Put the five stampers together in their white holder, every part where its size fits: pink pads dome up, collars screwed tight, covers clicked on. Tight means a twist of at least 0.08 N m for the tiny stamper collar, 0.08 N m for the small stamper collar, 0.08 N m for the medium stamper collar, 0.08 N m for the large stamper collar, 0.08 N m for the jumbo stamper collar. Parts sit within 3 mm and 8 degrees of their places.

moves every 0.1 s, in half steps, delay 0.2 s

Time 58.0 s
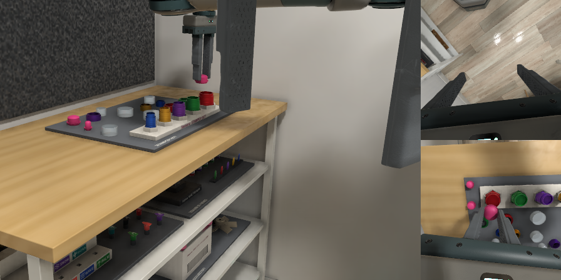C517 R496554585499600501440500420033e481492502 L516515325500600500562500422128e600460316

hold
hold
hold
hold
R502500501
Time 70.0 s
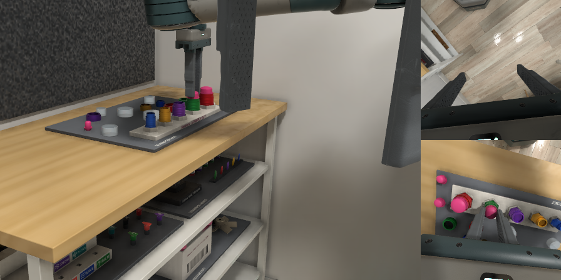C517 R489561565500600500463500407028e482497482 L516515325500600500562500422128e600460316

hold
hold
hold
R504490499
R504478499
R503462503499498502500
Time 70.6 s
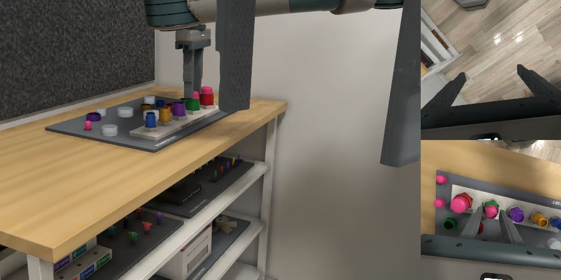C517 R489561565500600500463500407042e482498482 L516515325500600500562500422128e600460316

R506446510499496502500
R513442530500486500500
R523446562500470500500
R534460598500454500500
R543476627500440500500
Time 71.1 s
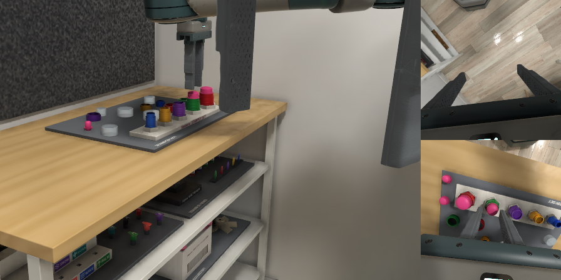C517 R490555566500600500465500406042e482494483 L516515325500600500562500422128e600460316

R547496641500432500497
R549514641502432501500e514514640
R544532623501440502500
R533548594501454502500
R523562562501470502500
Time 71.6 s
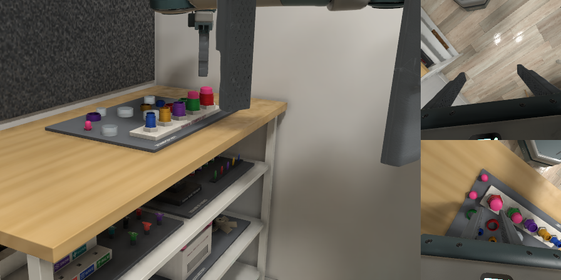C517 R496551589501600499502499400039e482491507 L516515325500600500562500422128e600460316

R512574532
R507570514
R503558503
R504538501
hold
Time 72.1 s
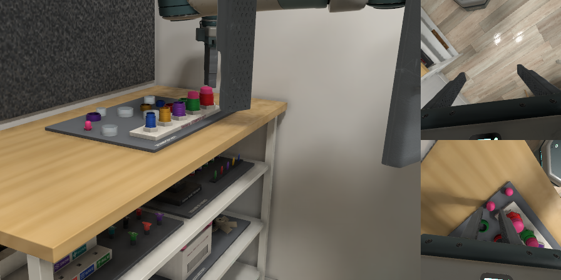C517 R501563601500600499523499403039e484496520 L516515325500600500562500422128e600460316

hold
hold
hold
R502504501
R502512501
R502520501
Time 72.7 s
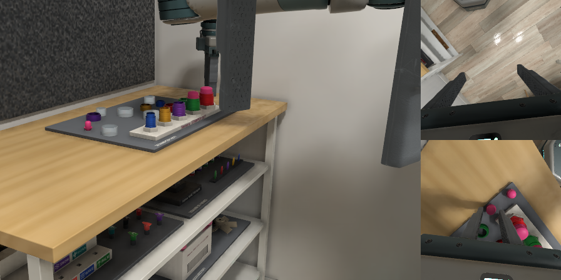C517 R501568602500600500523500403039e484498520 L516515325500600500562500422128e600460316

R502524499
R502524499
R502520501
R502512501
hold
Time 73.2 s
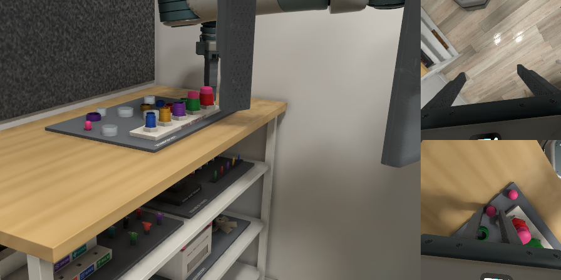C517 R501572602500600500523500403039e485499520 L516515325500600500562500422128e600460316

hold
R502498499502500501461
hold
hold
hold
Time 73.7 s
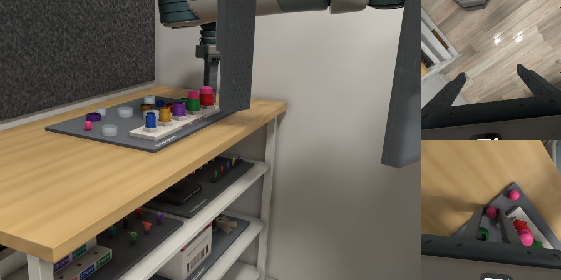C517 R501573602500600500523500403039e485500520 L516515325500600500562500422128e600460316

hold
hold
R502484501
R502466501
R502436501e497484497
R502412499e496476499
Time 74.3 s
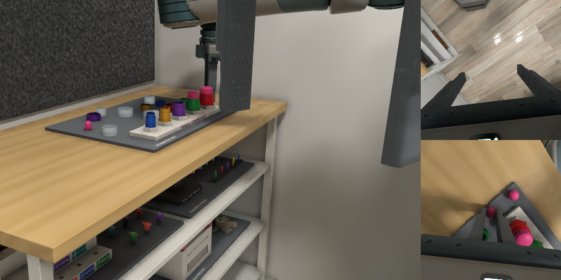C517 R501573602500600500523501403023e485500519 L516515325500600500562500422128e600460316

R499400489
R494402476498502499500
R481414441498508499500
R467428406498514499500
R456446372500518500500
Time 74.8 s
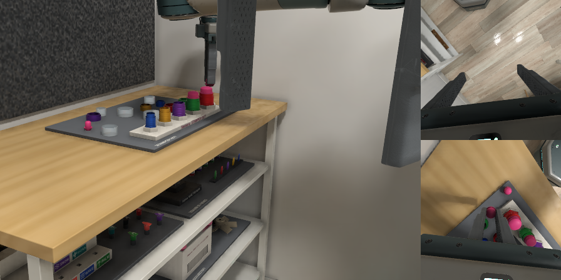C517 R500557600500600501523501403023e484495518 L516515325500600500562500422128e600460316

R449462352500520500500e486472349
R447480343498522499500e494462337
R445494342498522499500
R448508347498522499500
R451522357498520499500
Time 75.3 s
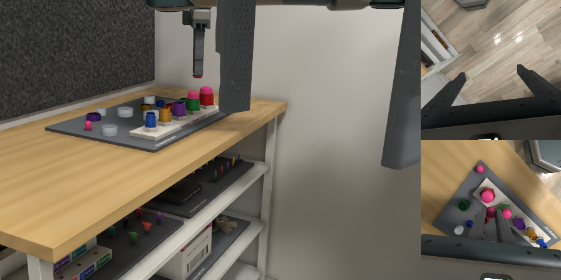C517 R491548575500600501510501401023e481489495 L516515325500600500562500422128e600461316

R459536381498516499500
R469546409498512499500
R482544443
R491538471
R499524489
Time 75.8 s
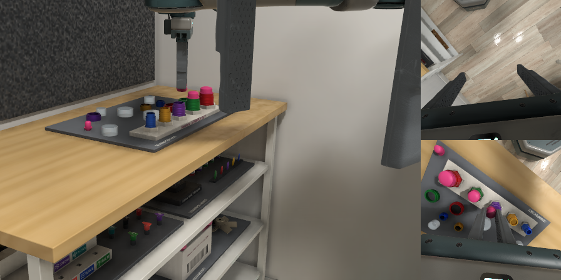C517 R482554551500600500499500400023e484489468 L516515325500600500562500422128e600461316

hold
hold
hold
hold
hold
R502502501
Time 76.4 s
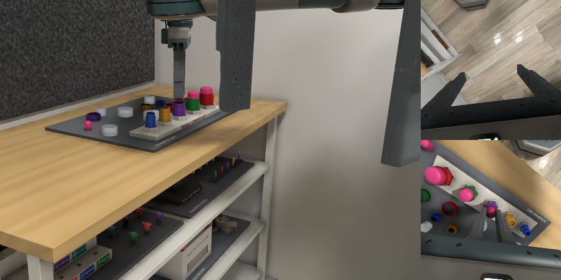C517 R481558549500600500498500400023e485492465 L516515325500600500562500422128e600461316

R502504501502508501500
R502508499502522501500
R502510499500536500500
R502512499499544502500
R502510501499540502500
hold
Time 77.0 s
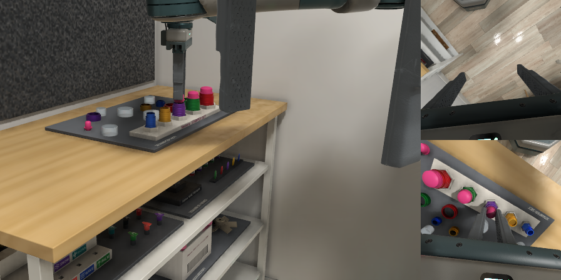C517 R481560548500600500489500401023e485493464 L516515325500600500562500422128e600461316

R502500501500514500500
hold
hold
hold
hold
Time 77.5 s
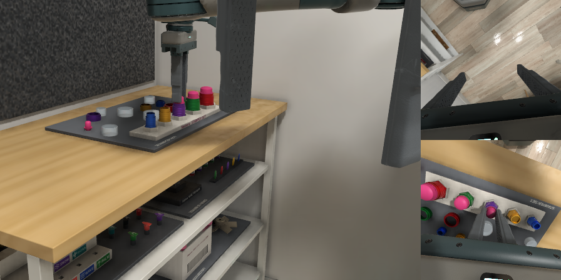C517 R481561549500600500472500404023e485493465 L516515325500600500562500422128e600461316

R504498501500500500515
R504498501500500500514
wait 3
R502498499
R502492499
R502480499
R504464501
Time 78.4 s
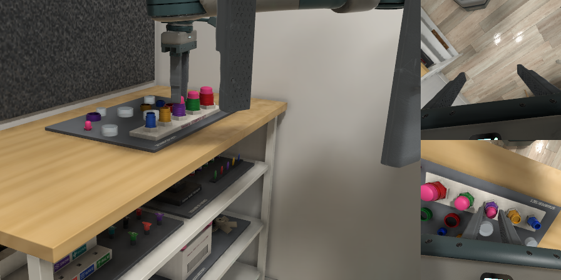C517 R481561549500600500472500404037e485493465 L516515325500600500562500422128e600461316

R507450506
R521444522500496500500
R540450546500492500500
R561462574500488500500
R579474600500484500500
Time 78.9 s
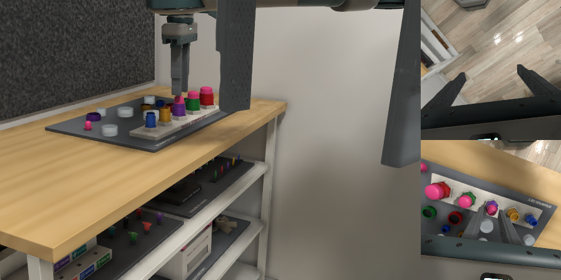C517 R482555549500600500472500404037e485489465 L516515325500600500562500422128e600461316

R591486616500480500500
R598498621500480500500e486508637
R599510624500480500497
R599520624500480500500
R595534617502480501500
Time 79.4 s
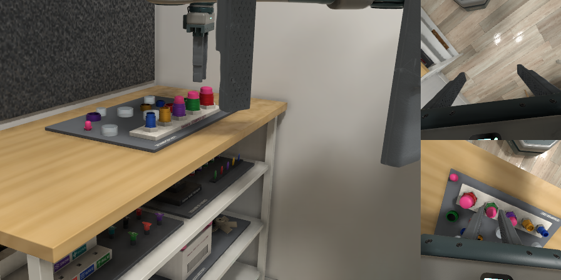C517 R495551567500600500482500402037e481486485 L516515325500600500562500422128e600461316

R588548606502482501500
R570560585502486501500
R549568559502490501500
R527564532
R513552514
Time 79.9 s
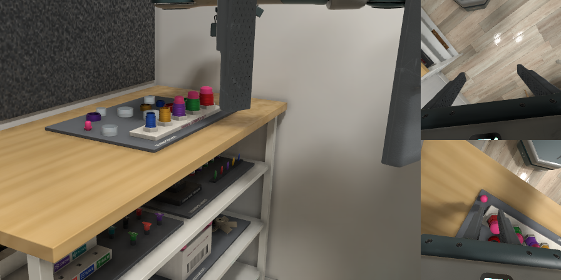C517 R512558589500600499495499400034e482490511 L516515325500600500562500422128e600461316

R505532503
R504516501
hold
hold
hold
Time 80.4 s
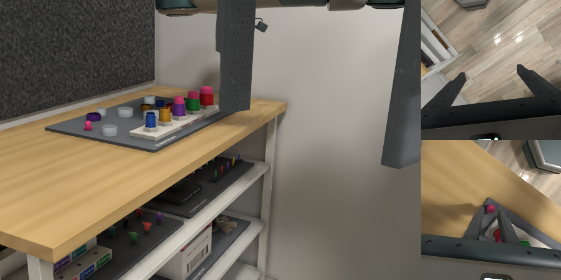C517 R515567593500600500497500400034e483493516 L516515325500600500562500422128e600461316

hold
R502504499
R502512499
R502522501
R502526501e501518496
R502524501
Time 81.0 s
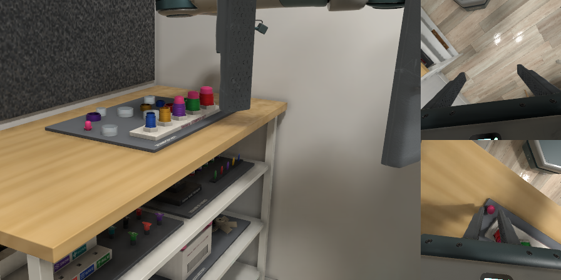C517 R516569593500600500497500400034e483493516 L516515325500600500562500422128e600461316

R502520501
hold
hold
R504500499
R504498499500500500466
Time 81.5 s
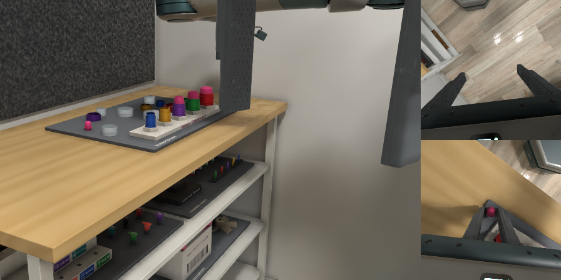C517 R515573594500600500497500400034e483496516 L516515325500600500562500422128e600461316

hold
hold
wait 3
R502486501
R501470498
R499440496
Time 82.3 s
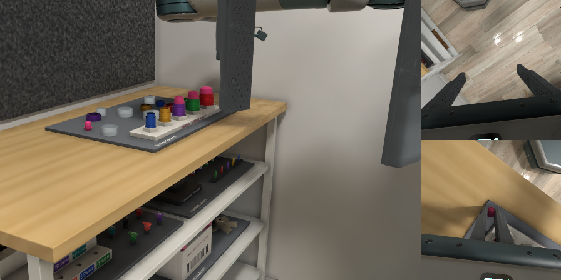C517 R516573593500600500497500400017e483496516 L516515325500600500562500422128e600461316

R493412486
R477394463
R457390435
R436404406e485466386
R423420386e489478363
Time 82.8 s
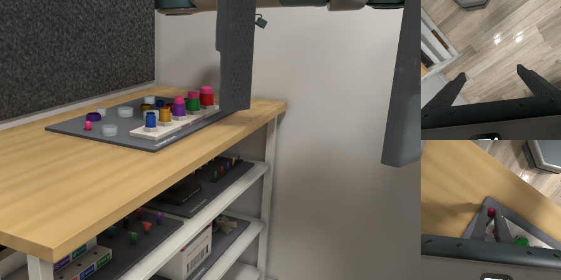C517 R514562592500600501497501400017e482492514 L516515325500600500562500422128e600461316

R414440373
R411456369
R408472364
R408482364
R407494361
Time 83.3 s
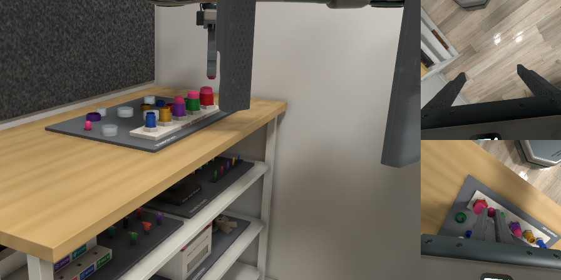C517 R500548571500600501497501400017e481487489 L516515325500600500562500422128e600460316

R408506364
R414520371
R423534386
R442548414
R462556442
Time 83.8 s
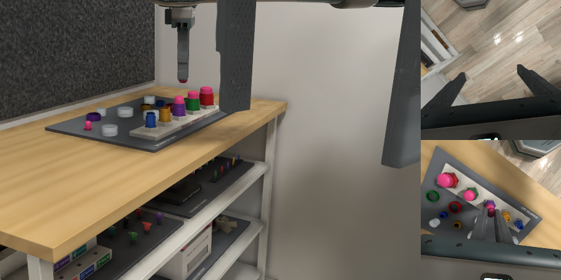C517 R483547548500600501497501400017e486486461 L516515325500600500562500422128e600460316

R480552468
R492542483
hold
R502512499
hold
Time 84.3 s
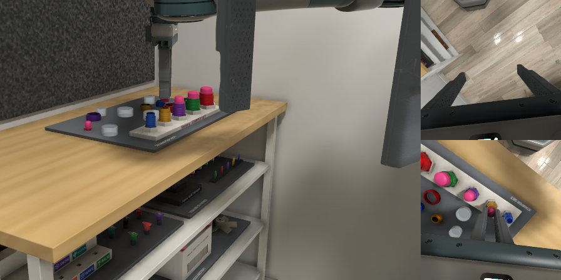C517 R473557533500600500497500400017e490492451 L516515325500600500562500422128e600460316

hold
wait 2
R502498501
R502500501
R502504501500508500500
R502508501500522500500
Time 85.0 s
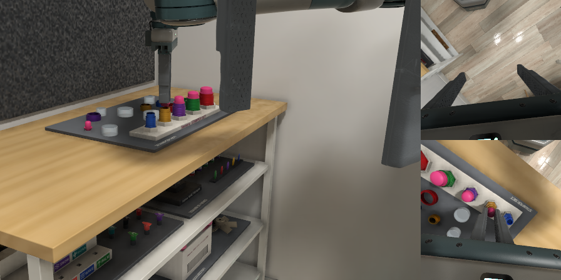C517 R473559533500600500497500400017e491493451 L516515325500600500562500422128e600460316

R502510501500534500500
R502510499500542500500
R504508499500538500500
R504504499500526500500
hold
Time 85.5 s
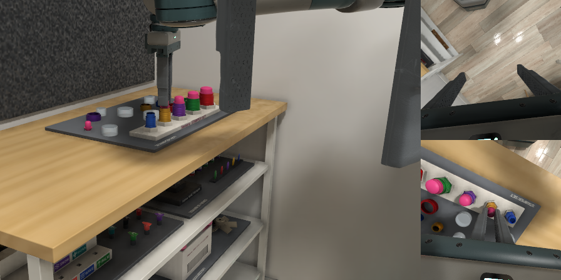C517 R473560533500600500483500401017e491494451 L516515325500600500562500422128e600460316

hold
R502498501
hold
hold
R502498501499500502515
hold
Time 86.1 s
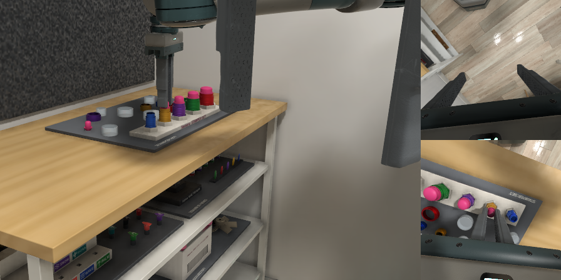C517 R473561533500600500472500404017e491494451 L516515325500600500562500422128e600460316

hold
hold
R502490499
R502478499e501496496
R492466498500502500500e501490498
R472458495500504500500
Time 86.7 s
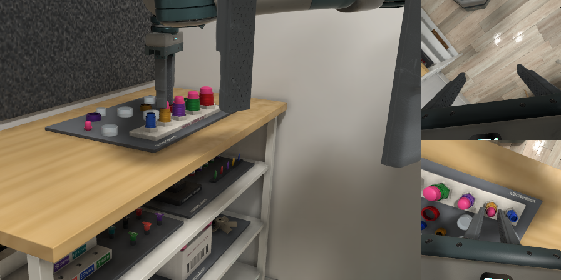C517 R473561533500600500472500404032e491494451 L516515325500600500562500422128e600460316

R437458489500508500500
R399468483500512500500
R367482477500514500497
R346498473500516500500
R340514472499518502500
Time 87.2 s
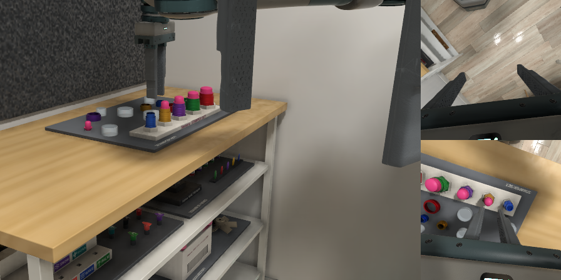C517 R466555532500600500469500405032e490490451 L516515325500600500562500422128e600460316

R346530471499518502500
R368546475499516504500
R398558479
R433560486499506504500
R465552493
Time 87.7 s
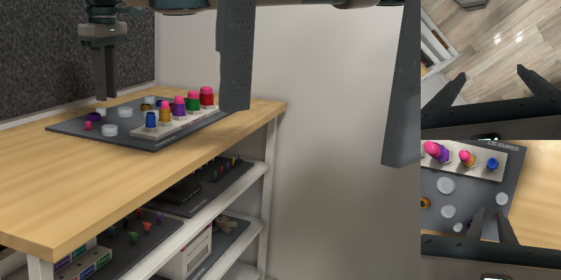C517 R437558527502600500458501409029e487490460 L516515325500600500562500422128e600460316

R485536496
hold
hold
hold
R504500501
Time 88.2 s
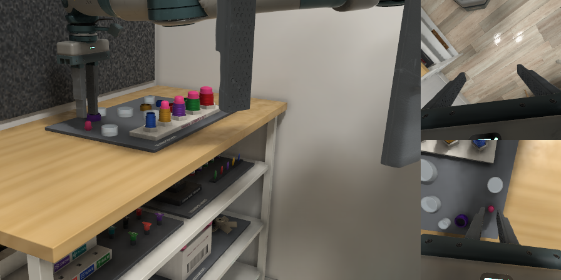C517 R428567525501600500456500410029e486494464 L516515325500600500562500422128e600460316

hold
hold
hold
R502502499
R502510499
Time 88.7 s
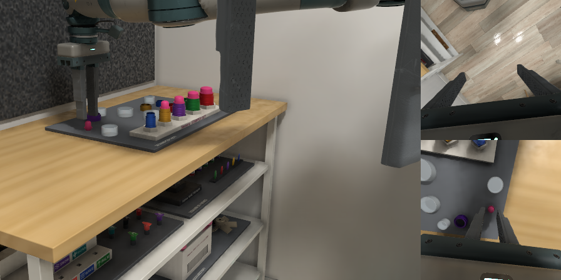C517 R428568525500600500456500410029e486495464 L516515325500600500562500422128e600460316

R502520499
R502524501
R502524501
R502518501
hold
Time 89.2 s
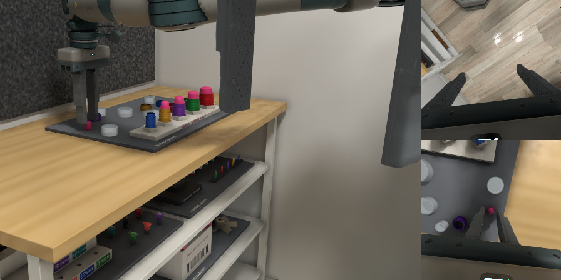C517 R428571525500600500456500410029e486496464 L516515325500600500562500422128e600460316

R502504499
hold
R502498499502502501471
hold
hold
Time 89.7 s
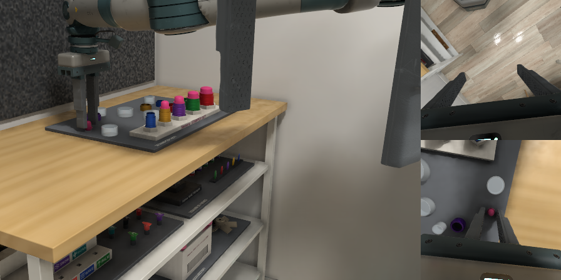C517 R427573525500600500456500410028e486498465 L516515325500600500562500422128e600460316

hold
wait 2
R504486501
R506470500
R515444498
R528420495
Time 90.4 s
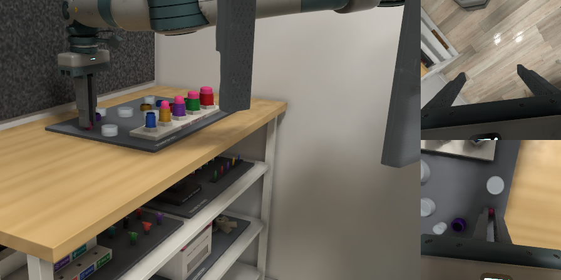C517 R428573525500600500455501411013e486498464 L516515325500600500562500422128e600460316

R556404490
R589400486
R619416480
R639436477
R645466477
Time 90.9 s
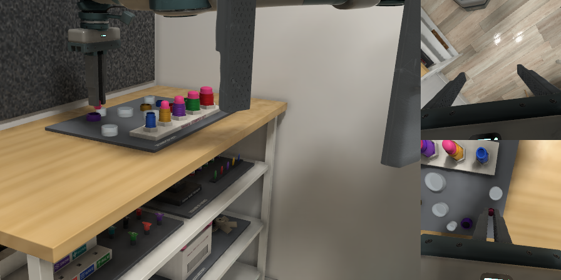C517 R434560524499600500455500411013e487490458 L516515325500600500562500422128e600460316

R639488477
R617512482
R593528486
R560534491
R532532496
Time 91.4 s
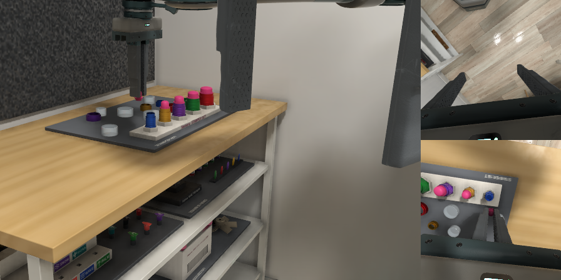C517 R461553520499600500455500411013e494486443 L516515325500600500562500422128e600460316

hold
R506510500
hold
hold
hold
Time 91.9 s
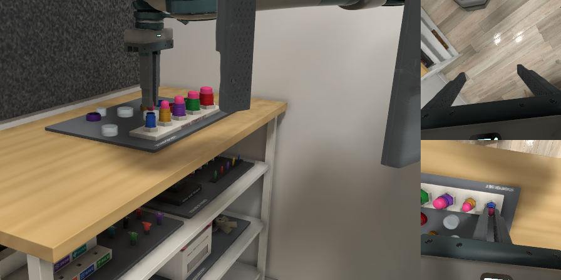C517 R466558519500600500455500411013e496490440 L516515325500600500562500422128e600460316

R502498501
R502500501
R502504501
R502508501499514502500
R502510501499528502500
R502510501499540502500
R502510501498544499500
R502508501498534499500
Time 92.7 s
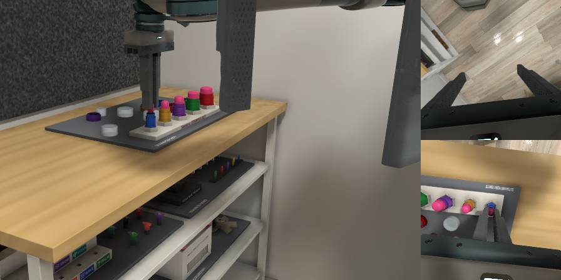C517 R466560519500600500450500413013e496491440 L516515325500600500562500422128e600460316

hold
hold
hold
hold
hold
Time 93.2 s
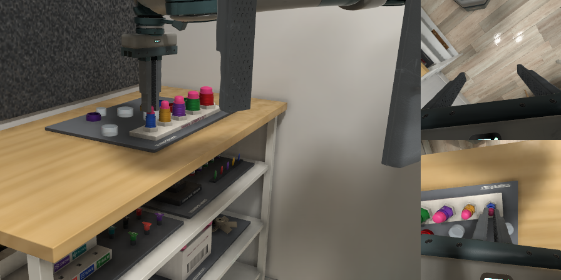C517 R466561519500600500434500425013e496491441 L516515325500600500562500422128e600460316

R502498499500500500515
R502498499500500500514
hold
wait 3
R504492501
R504480501
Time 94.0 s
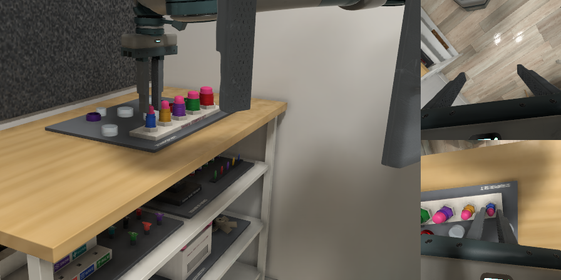C517 R466561519500600500434500425027e496491440 L516515325500600500562500422128e600460316

R502466507
R505454514500502500500
R507454537500508500507
R512464572500514500500
R515478607500522500508e456496588
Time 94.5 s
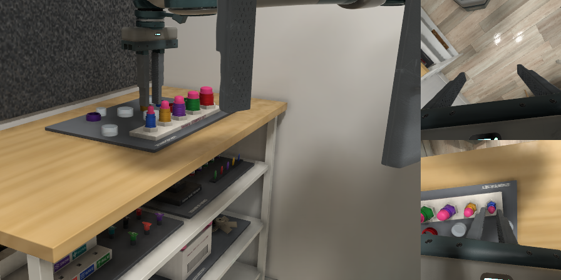C517 R466557520500600500433500425031e495489441 L516515325500600500562500422128e600460316

R518490635500528500500e451506613
R521498653500530500507
R522504659500532500500
R523514661502532501507
R524522660502532501500
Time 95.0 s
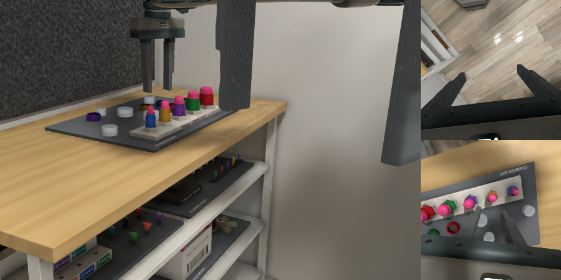C517 R469553542500600499423500437049e487487457 L516514325500600500562500422128e600460316

R521530653501532502505
R520540642501530502500
R517552621501524502500
R515558591502518501500
R511556559
